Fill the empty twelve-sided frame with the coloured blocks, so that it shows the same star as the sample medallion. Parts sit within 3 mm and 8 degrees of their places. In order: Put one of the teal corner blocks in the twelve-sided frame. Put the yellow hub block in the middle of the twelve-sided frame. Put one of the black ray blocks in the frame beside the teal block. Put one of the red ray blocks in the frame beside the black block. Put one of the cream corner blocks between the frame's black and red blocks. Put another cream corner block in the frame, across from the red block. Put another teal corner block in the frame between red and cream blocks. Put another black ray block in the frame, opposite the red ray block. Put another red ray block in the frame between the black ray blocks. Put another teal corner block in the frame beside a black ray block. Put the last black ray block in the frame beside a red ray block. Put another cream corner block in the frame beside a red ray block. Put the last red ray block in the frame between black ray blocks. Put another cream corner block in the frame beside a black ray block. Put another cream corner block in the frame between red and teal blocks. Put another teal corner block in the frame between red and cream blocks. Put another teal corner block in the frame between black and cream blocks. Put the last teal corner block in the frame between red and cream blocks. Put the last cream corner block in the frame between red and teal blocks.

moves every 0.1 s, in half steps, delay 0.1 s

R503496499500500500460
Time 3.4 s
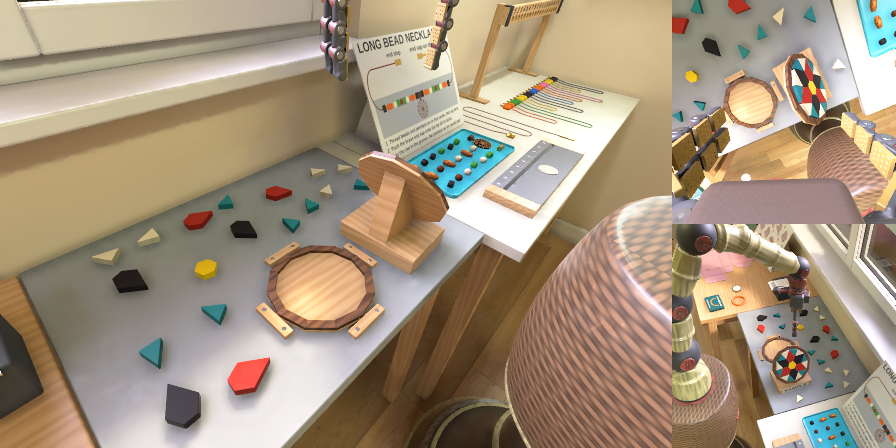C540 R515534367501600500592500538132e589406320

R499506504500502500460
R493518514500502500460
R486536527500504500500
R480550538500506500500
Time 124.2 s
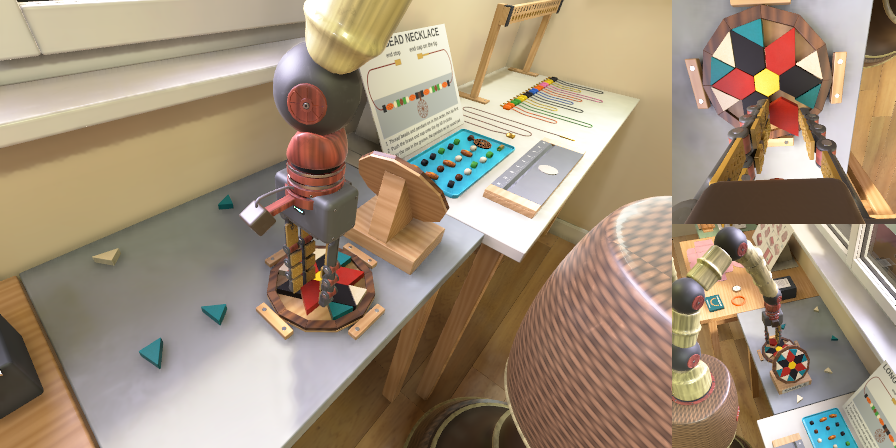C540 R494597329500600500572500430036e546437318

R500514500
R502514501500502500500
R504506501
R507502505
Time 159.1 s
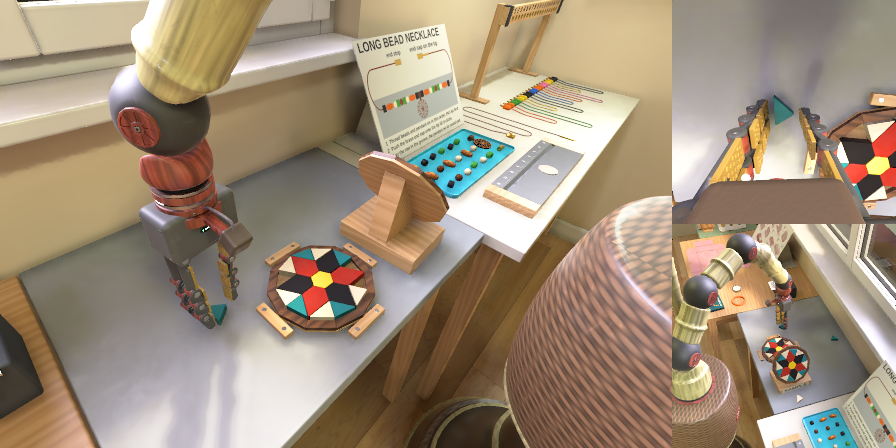C540 R459602325500600500559500581039e528453315

hold
hold
hold
R503496499500500500485
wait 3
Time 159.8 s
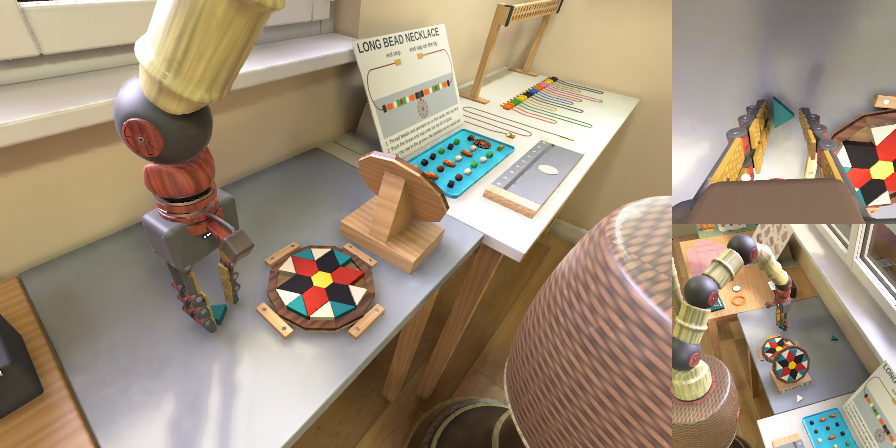C540 R459604325500600500559500581039e527454316

hold
hold
hold
hold
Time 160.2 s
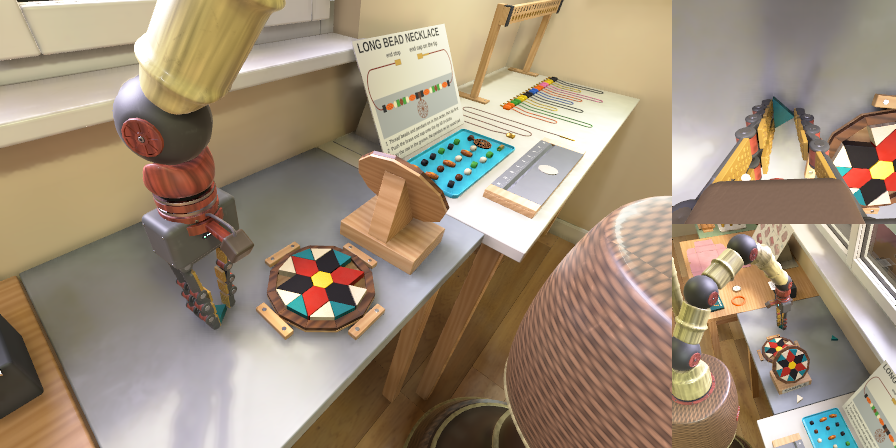C540 R459604325500600500559500581026e527454316

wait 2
R502484501
R502472501
R502470501499490502500
R506480500500478500500
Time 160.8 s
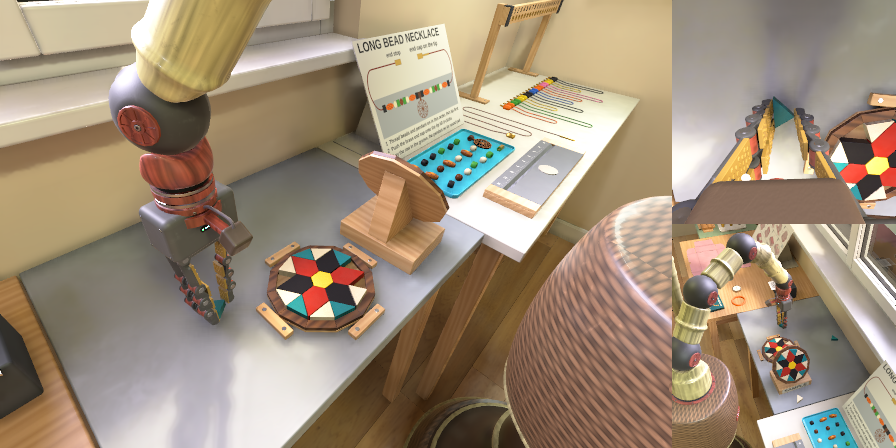C540 R458600325500600500559500581026e528453316

R508484503500470500500
R509482503500468500500
R514482507500466500500
R519484511500464500500
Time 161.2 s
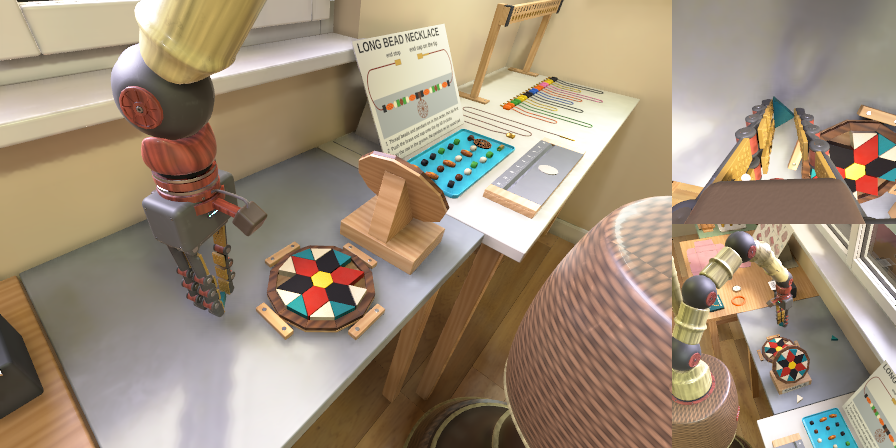C540 R460597326500600500539500592026e530450316

R523488514500462500500
R524490517501462498500
R527494518503462499500
R527496518502462501500
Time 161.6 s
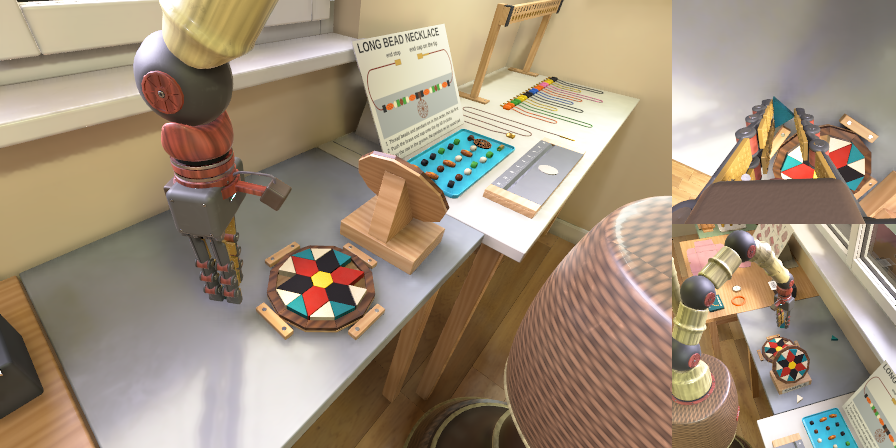C540 R464596329500600500512500599026e533447318

R530498517500462500500
R529498519500462500500
R529498519500462500500
R527498518500462500500
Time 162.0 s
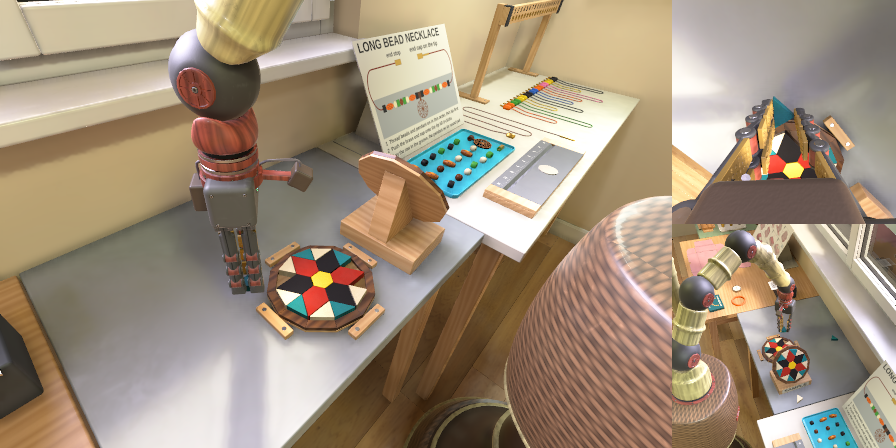C540 R470596333500600500483500599026e535445320

R526498518502462501500
R528498516503462499500
R526498516501462498500
R522498516500462500500
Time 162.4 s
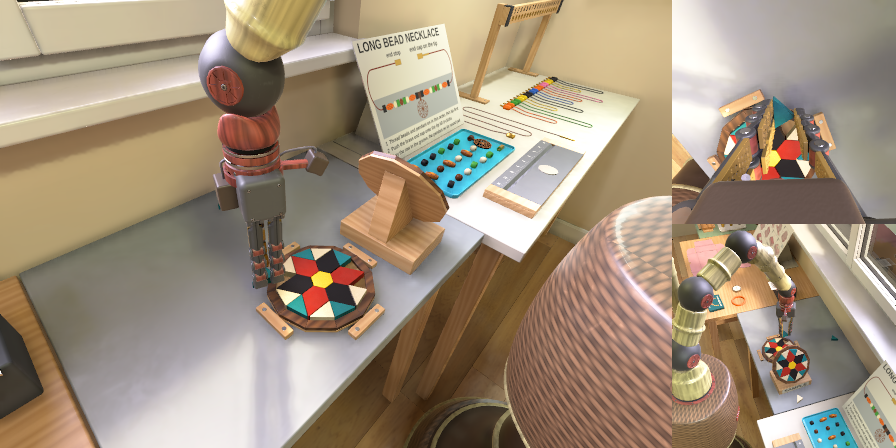C540 R476596337500600500456500590026e538444322

R521498514500464500500
R519498511500466500500
R514496507500472500500
R509496503502480501500
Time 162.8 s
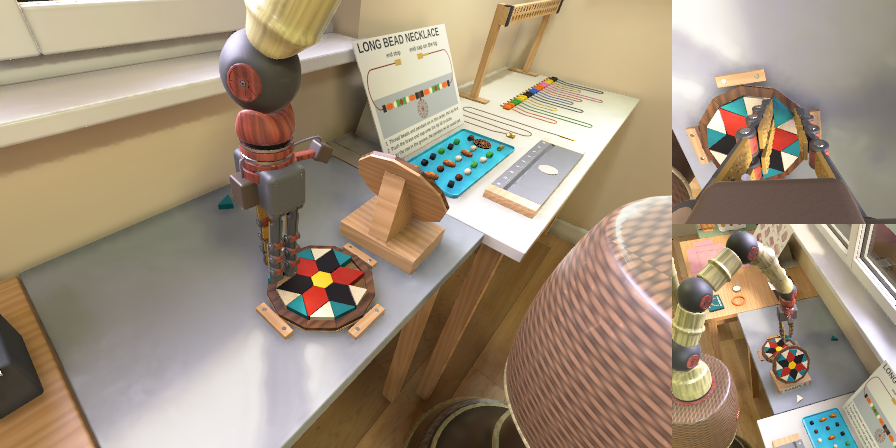C540 R479597340500600500434500575026e540443324

R506496502502488501500
hold
hold
hold
R503506499
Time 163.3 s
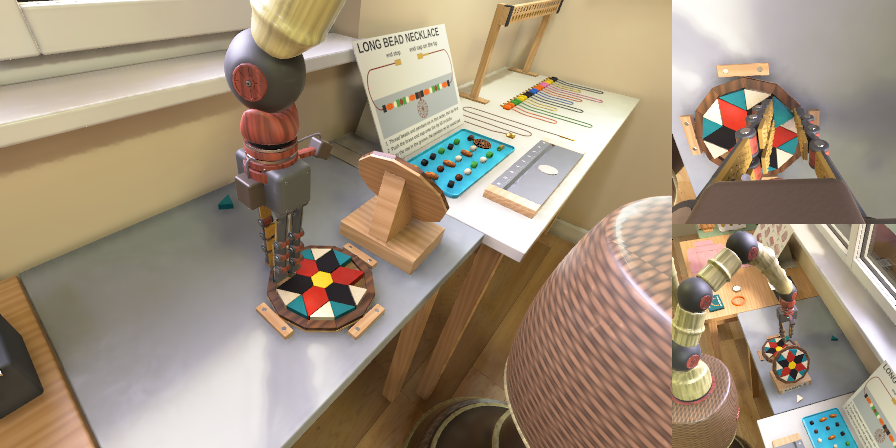C540 R480597341500600500428500570026e540442324

R503514499
R506516500
R508512501
R508506501
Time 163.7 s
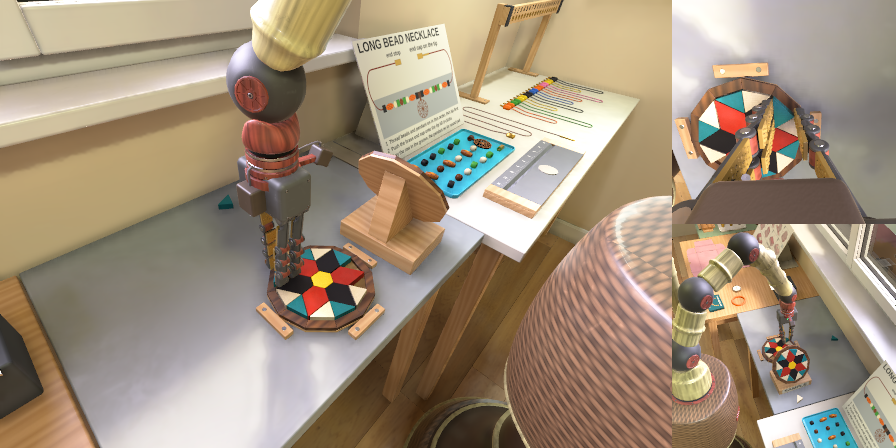C540 R480600341500600500429500570026e539444325

R504502499
R503498499
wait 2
R503496499500500500505
hold
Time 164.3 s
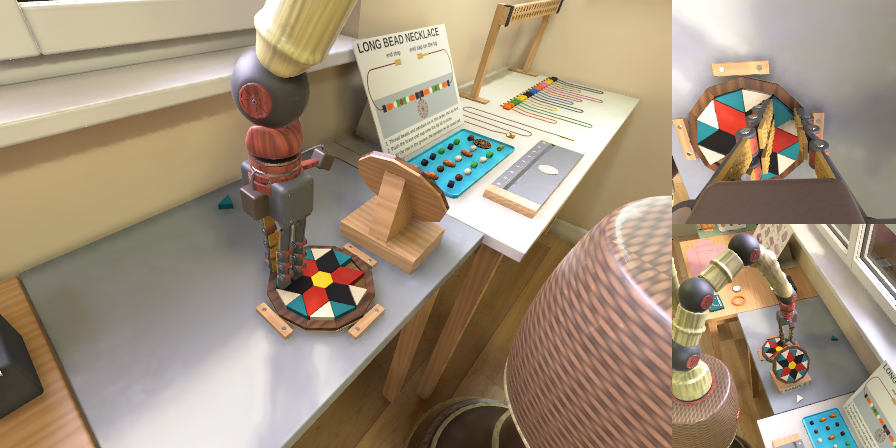C540 R481601341500600500429500570026e539445325

hold
hold
hold
hold
hold
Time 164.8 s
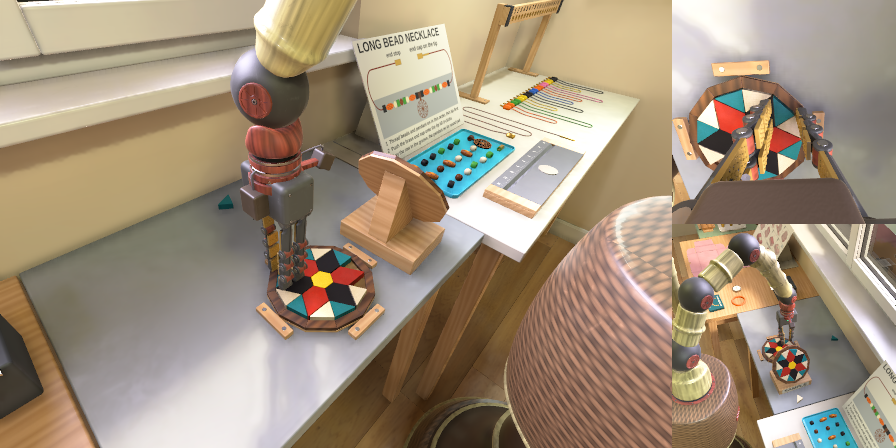C540 R481601341500600500429500570031e539445325

hold
R503484499500500500517
R499472502
R490466518497504503500
R480472538495510507500
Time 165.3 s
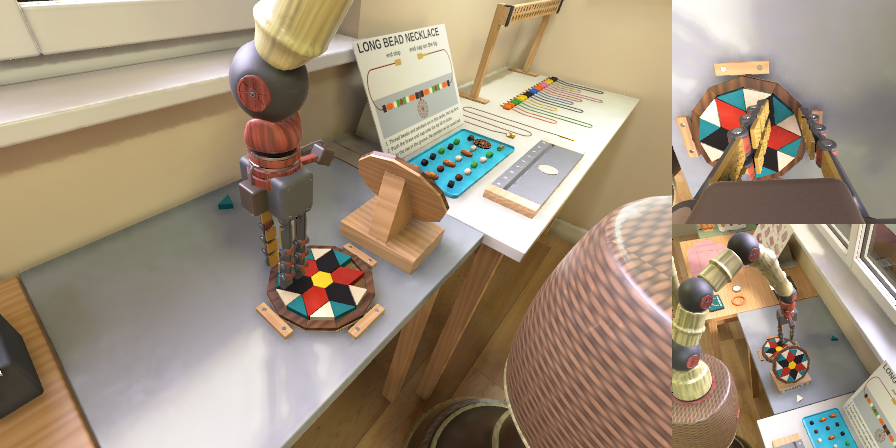C540 R480598341500600500429500570041e540443325

R465480562492516510500
R456488578492522512500
R453496585491526514500
R453498585492528516500
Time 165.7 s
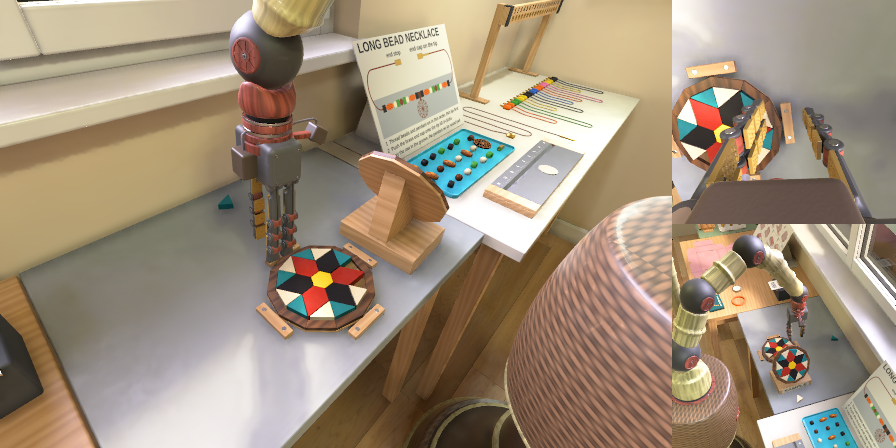C540 R473595353493600495437499578048e541444333

R453498585494528517500
R453498585493530519500
R453498585493530519500
R454500583495528520500
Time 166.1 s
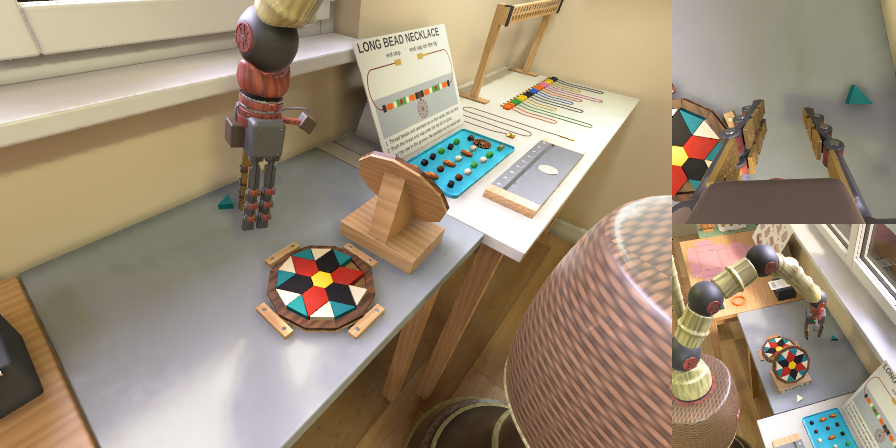C540 R462595372481598492455499589048e540450344

R456500576498526518500
R462500565498524516500
R473496546499518515500
R486496527500514511500
